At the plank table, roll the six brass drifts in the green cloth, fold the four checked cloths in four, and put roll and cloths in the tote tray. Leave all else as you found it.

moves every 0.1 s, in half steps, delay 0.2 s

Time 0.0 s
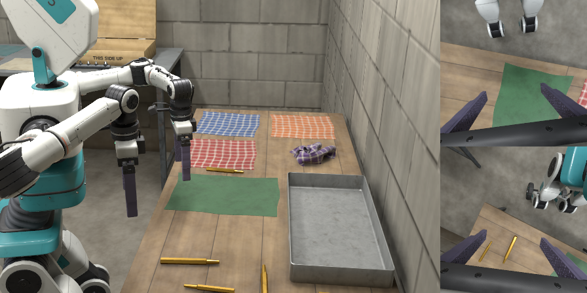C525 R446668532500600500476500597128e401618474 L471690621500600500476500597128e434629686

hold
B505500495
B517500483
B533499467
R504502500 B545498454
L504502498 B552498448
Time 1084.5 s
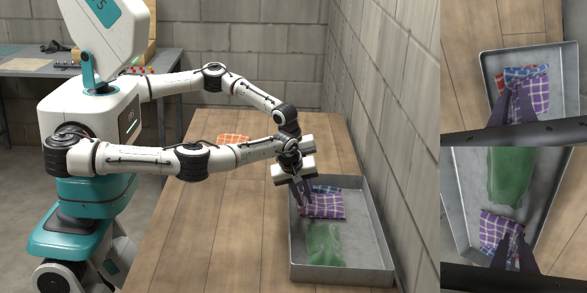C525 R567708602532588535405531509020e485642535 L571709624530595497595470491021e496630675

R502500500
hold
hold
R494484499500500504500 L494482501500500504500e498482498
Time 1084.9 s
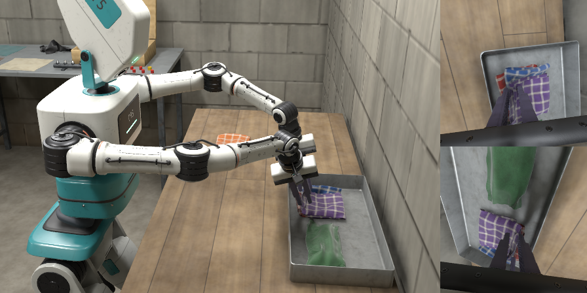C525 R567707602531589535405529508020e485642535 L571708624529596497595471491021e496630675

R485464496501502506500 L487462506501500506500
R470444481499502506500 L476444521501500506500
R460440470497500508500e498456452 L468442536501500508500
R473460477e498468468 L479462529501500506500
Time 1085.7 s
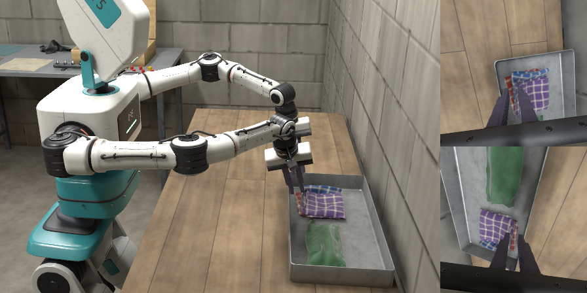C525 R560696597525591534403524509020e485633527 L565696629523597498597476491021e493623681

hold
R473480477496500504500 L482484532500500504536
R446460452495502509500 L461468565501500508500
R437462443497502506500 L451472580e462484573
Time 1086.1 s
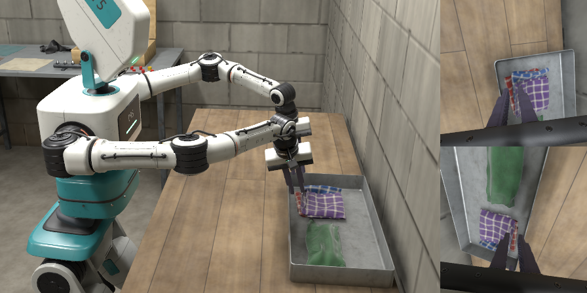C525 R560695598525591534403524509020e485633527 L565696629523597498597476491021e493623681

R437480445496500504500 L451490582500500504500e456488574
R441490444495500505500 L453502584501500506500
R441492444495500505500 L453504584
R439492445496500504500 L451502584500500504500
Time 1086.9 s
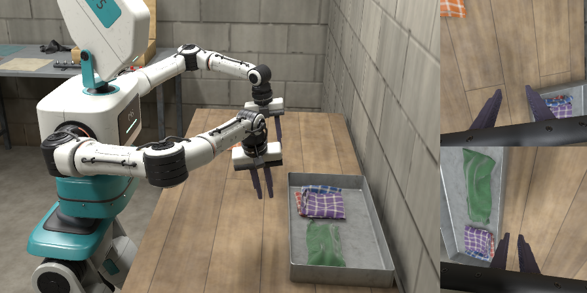C525 R532687573520594527402518509020e474624497 L543692667517599498598483491057e473623711

R439494445496500504500e458488451 L451502582503500506500
R439492447496500504500 L451502584
R439494445495502507500 L453502584500500504500
R439492445495502507500 L452504586500498504500
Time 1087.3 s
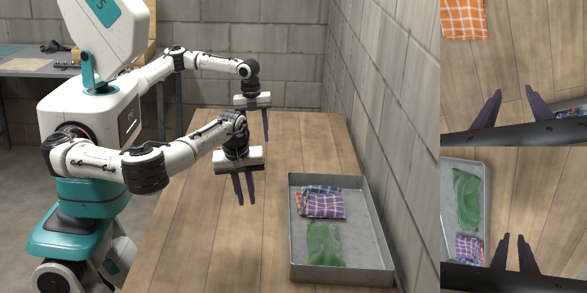C525 R520685562517595525402516509020e465622485 L534692683514599498599486490057e460627721

R439492445495500505500 L452504586501498506500
R441492444495500505500 L451502582
R441492446496500504500 L453502582502500504500
R439494447496500504500e442500464 L453502584502500504500
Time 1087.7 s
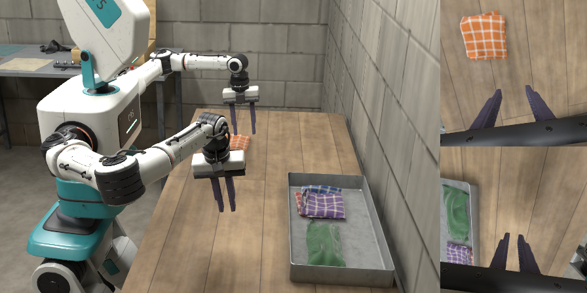C525 R505683549514597521401513509020e454622474 L522693704511599498599489491057e445632728

R439494445495500505500 L453502584500500504500
R439492445495500505500 L453508582500500504500
R437494445495500505500 L455520580502500504500
R435498443495500505500 L464536573502500504500
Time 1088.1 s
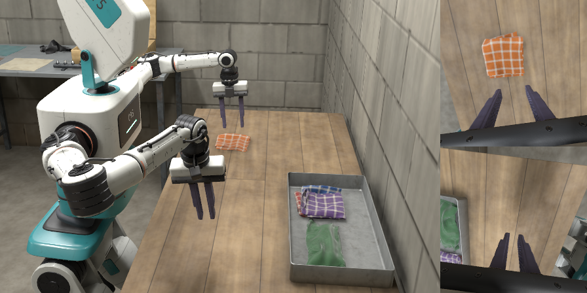C525 R492682537512598518401511509020e440623466 L512693723508600499599491491057e433637731

R435498443496500504500 L471550564e478516501
R442500450496500504500 L478550551500500502500e484518498
R453500461 L482542538e490508501
R464500470496500502500 L487534530502500502500e492504499
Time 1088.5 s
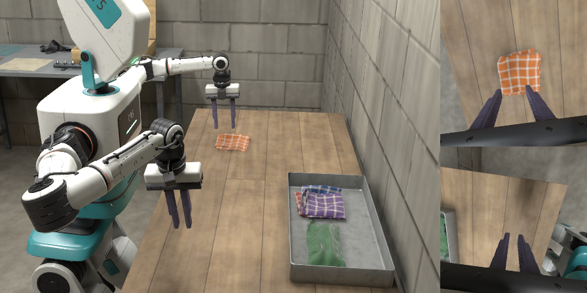C525 R477681524510598515401508509020e424627459 L504702738506600499599494491057e426640732

R473500477 L491526523e496502500
R486500487498500502500 L497512512
hold
hold
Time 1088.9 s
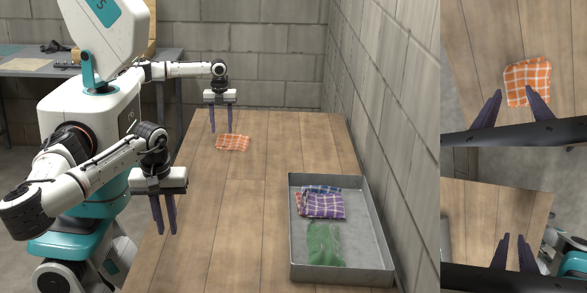C525 R470681519509599513401508509020e413631457 L502708744505600499599495490057e424642732

hold
L500514500
L500530500
R500500500 L500534500
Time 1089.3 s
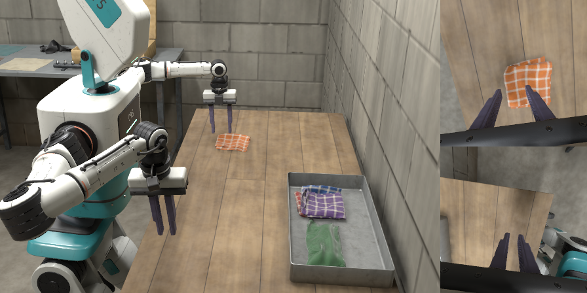C525 R470681518508599513401507509020e413631457 L502709744505600500599495490057e424642732

L500532500
L500530500
L500526500
L500518500
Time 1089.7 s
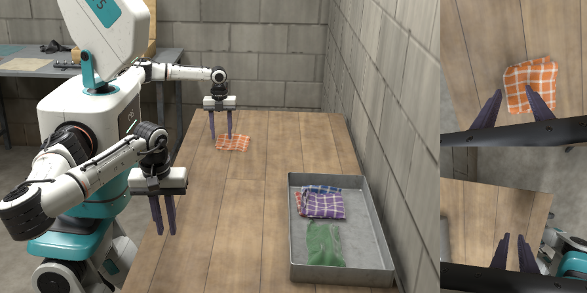C525 R470681518508599513401507509020e413631457 L501717744505600500599495491057e424641732

L500514500
hold
hold
hold
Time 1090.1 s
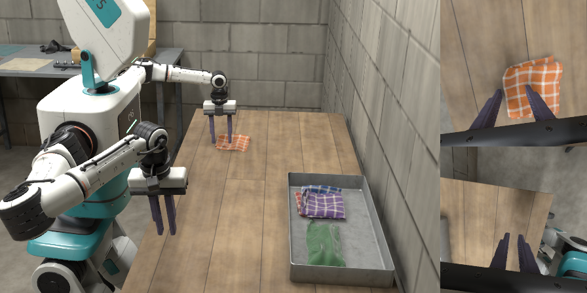C525 R470681518508599513401507509020e413631457 L501720744505600500599495490056e425641732

L504502500500500500487
L506502499
L506502499
L506502499
L506502499
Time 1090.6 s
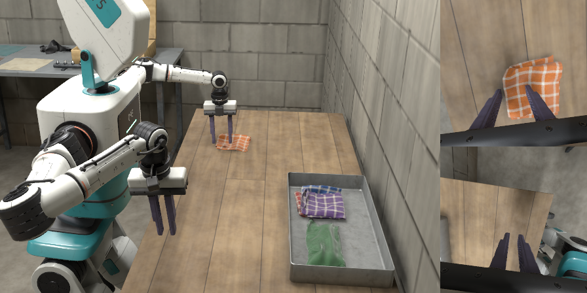C525 R470681518508599513401507509020e413631457 L502720744505600500599495490056e426641732

hold
L500502500
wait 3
L502502500500500500490
L506502499500500500490
L508502499500500500490
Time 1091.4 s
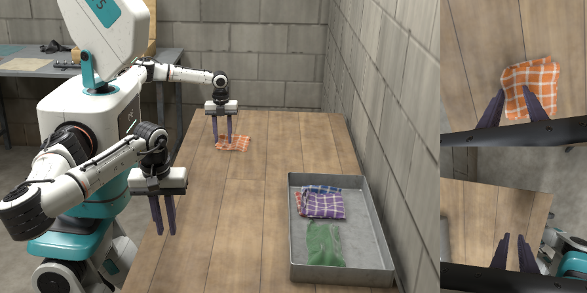C525 R470681518508599513401507509020e413631457 L503720744505600500599495491043e427640732

L506502501
L504502502
L500504500500500502496
hold
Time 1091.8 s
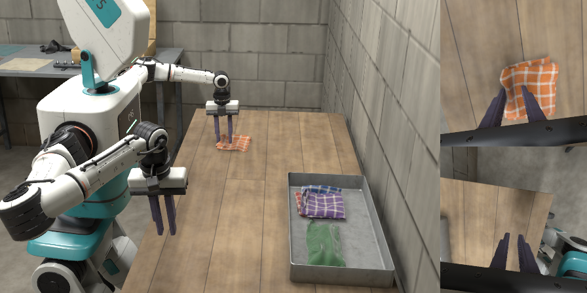C525 R470681518508599513401507509020e413631457 L504720744506600500599494491034e428640732

hold
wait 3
L500502500498500500490
L504502500498500500490
L506502499500500500490
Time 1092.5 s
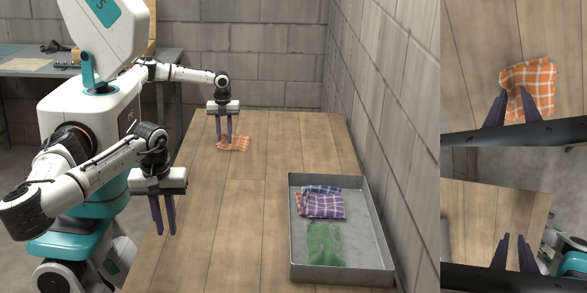C525 R470681518508599513401507509020e413631457 L505720744505600500599495490030e428640732

L506502499
L504502500500500500490
hold
hold
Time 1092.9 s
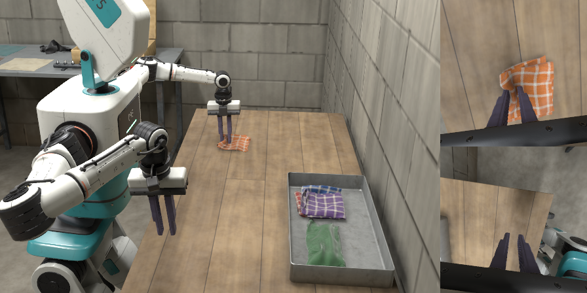C525 R470681518508599513401507509020e413631457 L506720744505600500599494490020e429640732

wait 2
L500504500500500502492
L502504500500500502492
L502504502500500500495
L504504502500500500495
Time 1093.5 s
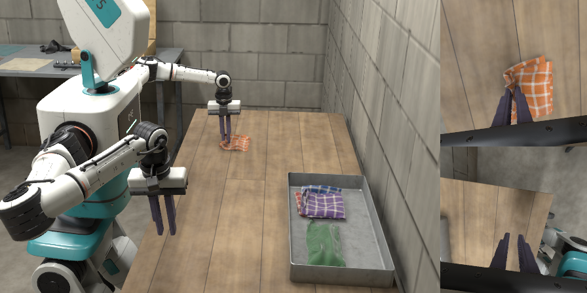C525 R470681518508599513401507509020e413631457 L506720744505600499599495491009e430639732

L504504500500500500495
L502504500
hold
hold
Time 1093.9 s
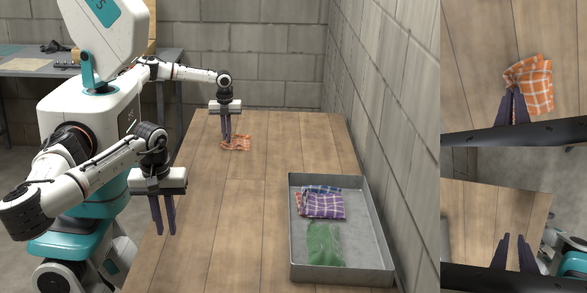C525 R470681518508599513401507509020e413631457 L507720743505600499599495491005e431639732

L500506502
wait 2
L500504502500500500500
L500498502
L502494502500500498500
L502492500
L502488500500500496500
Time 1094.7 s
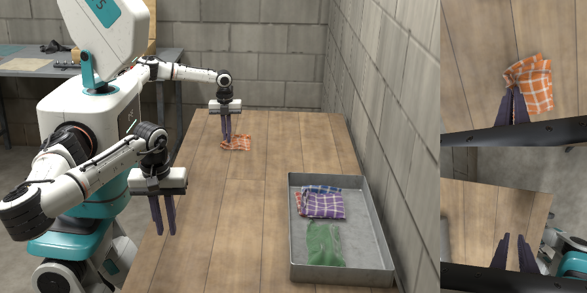C525 R470681518508599513401507509020e413631457 L507719744506600499599494491004e430639732

L502486500500500496490
L502484500500500496500
L504484500500500496500
L504484500500500496500
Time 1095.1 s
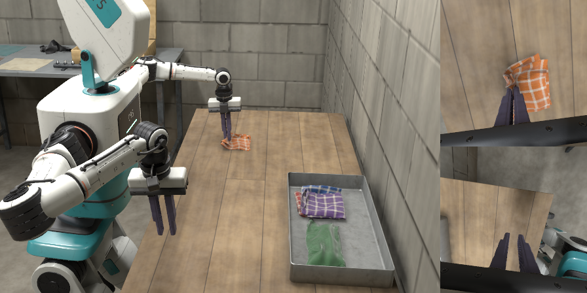C525 R470681518508599513401507509020e413631457 L508717744508600499599492491004e429640732

L504484500500500496500
L504486500500500496500
L502488500500500496500
L502490500
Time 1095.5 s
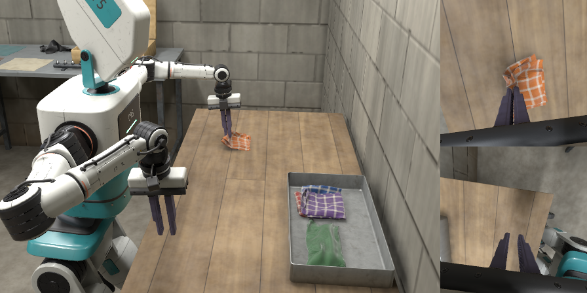C525 R470681518508599513401507509020e413631457 L508713743511599499599489491004e427640732

L502490500500500498500
hold
hold
hold
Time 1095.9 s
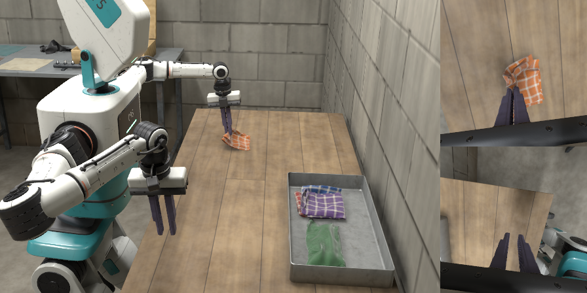C525 R470681518508599513401507509020e413631457 L509711743513599499599487491004e426640732

hold
L504496500500500498500
L506492499
L508488499500500498500
L508486499500500496500
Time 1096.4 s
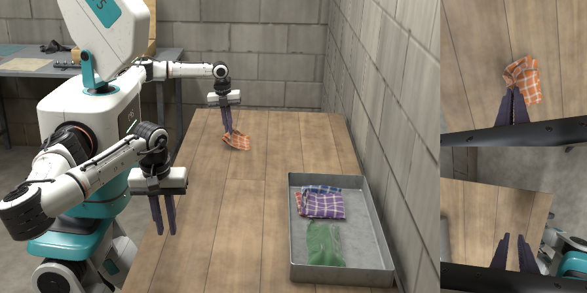C525 R470681518508599513401507509020e413631457 L509710743514599498599486491004e426640732

L510484501500500496500
L510484501500500496500
L512484499500500496500
L512486499500500496500
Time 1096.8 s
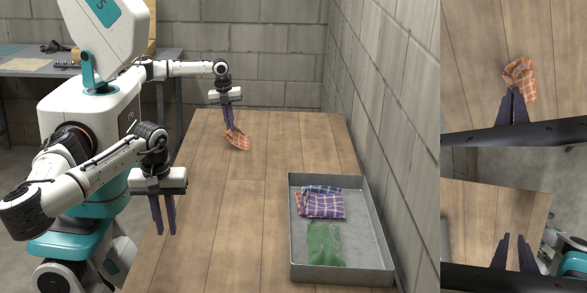C525 R470681518508599513401507509020e413631457 L511707743517599498598483491004e426640732

L512486499500500496500
L512486499500500496500
L514486498
L514486498502500496500
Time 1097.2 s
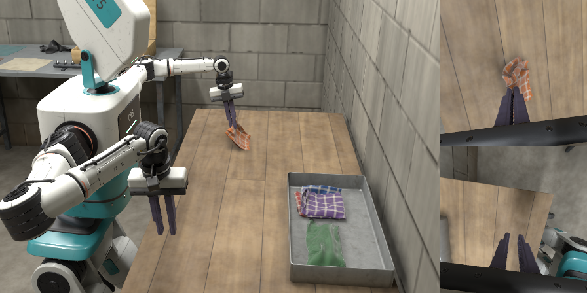C525 R470681518508599513401507509020e413631457 L514703743519598498598481491004e427640732

L514486498
L514488498500500496500
L514490500
L512490499500500496500
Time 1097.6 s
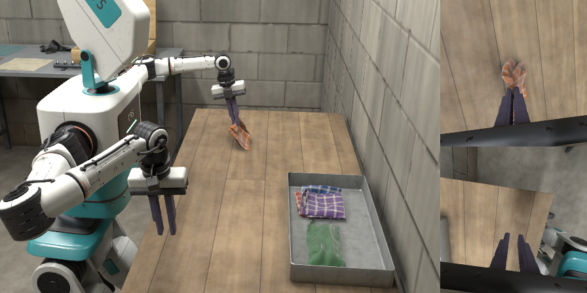C525 R470681518508599513401507509020e413631457 L517700743522598498597478491004e428639732

L510490499
L506492499
L504496500
hold
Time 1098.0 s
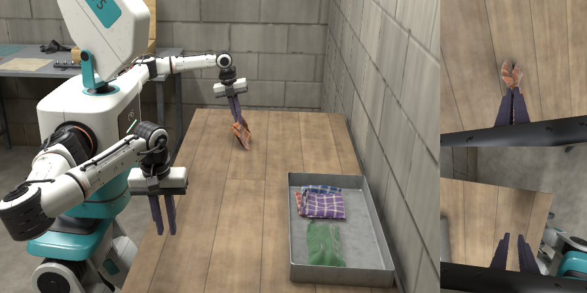C525 R470681518508599513401507509020e413631457 L519698742524597498597476491004e429639732

hold
L502496500500500498500
L504492498
L506488497500500496500
L508488497500500496500
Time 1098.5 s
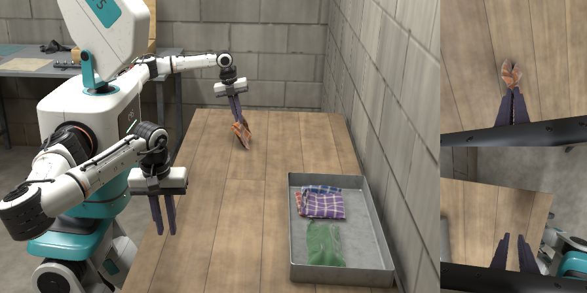C525 R470681518508599513401507509020e413631457 L520698742524597498597476491004e430638732

L508486497500500496500
L508484497500500496500
L508484497500500496500
L507484495500500496500
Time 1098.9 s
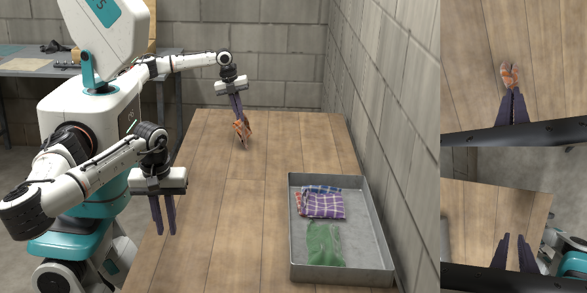C525 R470681518508599513401507509020e413631457 L521695742526596498596473491004e430638732

L507486495500500496500
L506488497500500496500
L504490498
L504492498500500498500
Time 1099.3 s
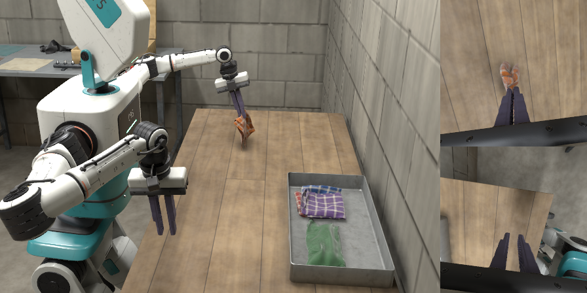C525 R470681518508599513401507509020e413631457 L523691741529596497595471491004e430638732

hold
hold
hold
hold
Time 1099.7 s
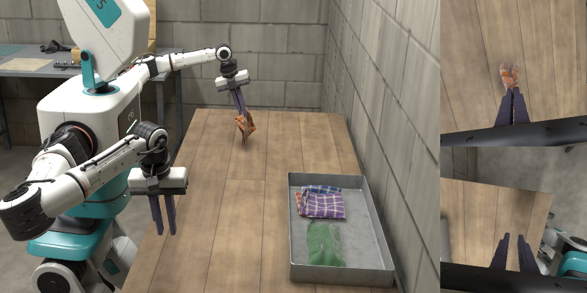C525 R470681518508599513401507509020e413631457 L524690740531595497595469491004e430638732

hold
hold
hold
L505494495500500498500
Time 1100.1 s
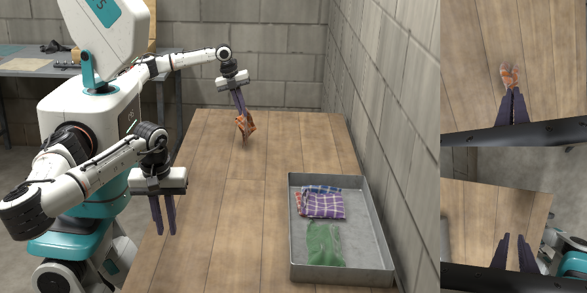C525 R470681518508599513401507509020e413631457 L524690740531595497595469491004e430638732

L511488487
L516484480500500496500
L522480477500500496500
L525476473499500494500
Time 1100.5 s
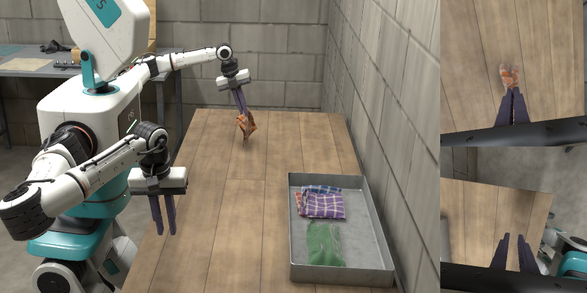C525 R470681518508599513401507509020e413631457 L525689739531595497595469491004e430638732

L528472467499500494500
L532470462499500494500
L536468460499500494500
L535470458499500492500
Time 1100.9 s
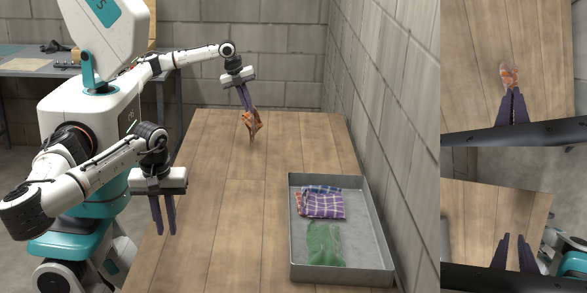C525 R470681518508599513401507509020e413631457 L531683732535594497593465491004e433636731

L533474456499500492500
L533480454499500492500
Re500500502 L535484454499500494500e523480493
L534488450499500494500
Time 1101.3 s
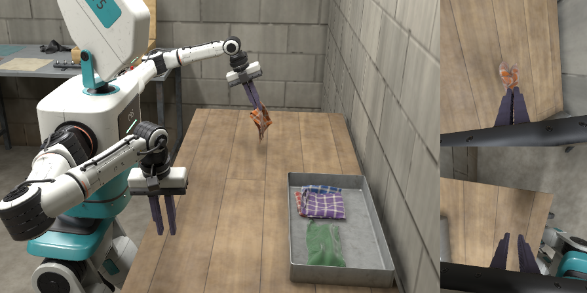C525 R470681518508599513401507509020e413631457 L539676722540592496591460492004e438634730

L534492448499500494500
L532498450499500494500
L532496450499500494500
L530498450499500494500
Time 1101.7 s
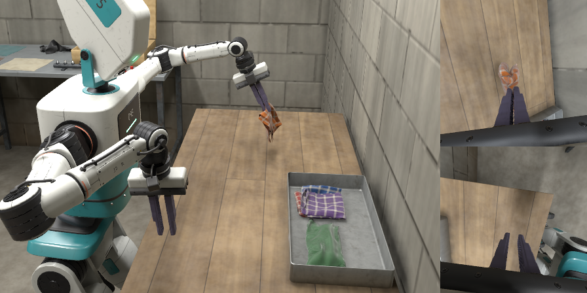C525 R470681518508599513401507509020e413631457 L546674711544590496590456492004e444630728

L530498450499500494500
L532498448497502494500
L534496448499502494500e528480485
L532496450499500494500
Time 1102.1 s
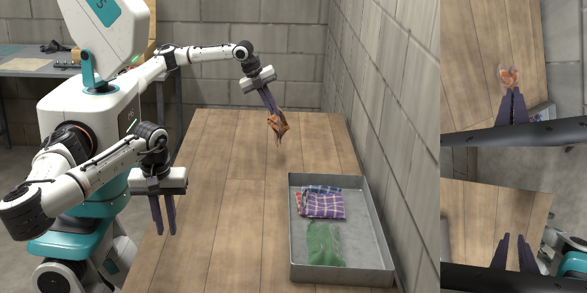C525 R470681518508599513401507509020e413631457 L552674701547588496588453492004e450628726

L530496450499500494500
L530500450500500496500
L532498450499500494500
L532498448499500494500
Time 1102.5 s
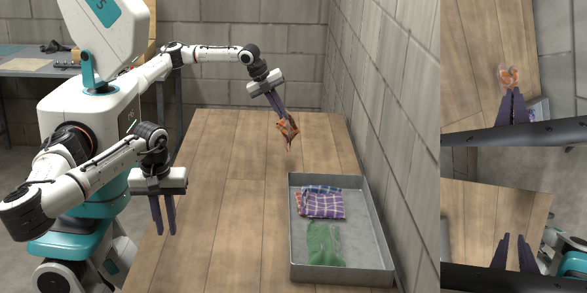C525 R470681518508599513401507509020e413631457 L560673688550586495586449492004e457624722

L532496448499500494500
L532496450499500494500
L532498450499500494500
L532498448499500494500
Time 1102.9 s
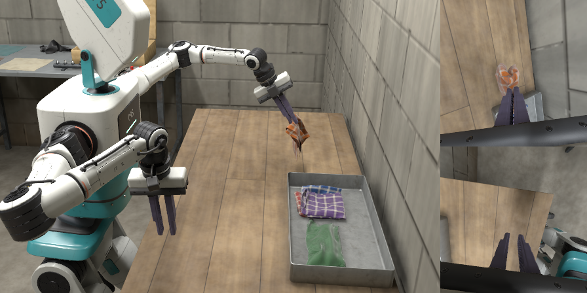C525 R470681518508599513401507509020e413631457 L567673677553584495584446492004e465622717

L532498448499500494500e533484468
L532496448499500494500
L530494450499500494500
L530498450499500494500
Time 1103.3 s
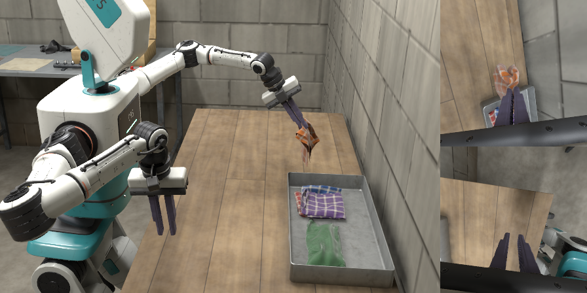C525 R470681518508599513401507509020e413631457 L574672665557582495582443492004e472619711

L530500450499500494500
L532500448499500494500
L532500448499500494500
L530502448499500494500
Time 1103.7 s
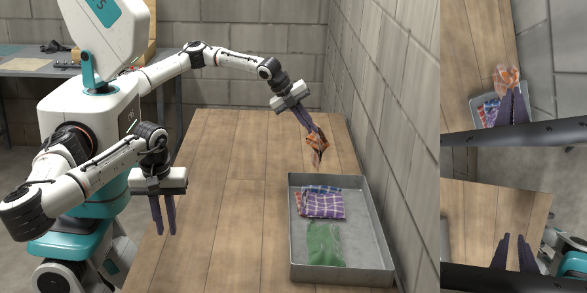C525 R470681518508599513401507509020e413631457 L580672656559580495580441493004e479618703

L528504450
L530506450500500496500
L530508448499500494500e527496453
L530510448
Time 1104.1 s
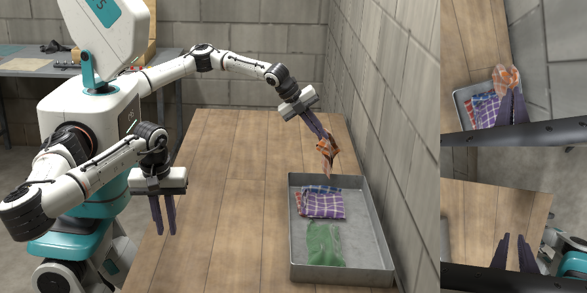C525 R470681518508599513401507509020e413631457 L588673643562578494578438493004e486618694

L530508450500500496500
L528510448500500496500
L528510450499500494500
L527508453499500494500
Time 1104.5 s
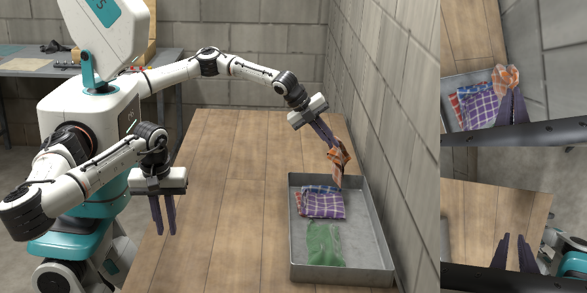C525 R470681518508599513401507509020e413631457 L595675631564577494576436493004e492619683

L525508455
L524506461500500496500
L520506467
L517506472500502496500
